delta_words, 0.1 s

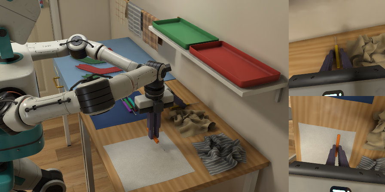R 36 719 967, 0 100 0, 92 0 39, 10. L 168 755 1246, 67 70 25, 35 0 -94, 28. Base. Camera 1554, 0 50 87, 100 0 0

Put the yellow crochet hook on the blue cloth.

R right 0 close 3 L down 1 close 6 B500500500
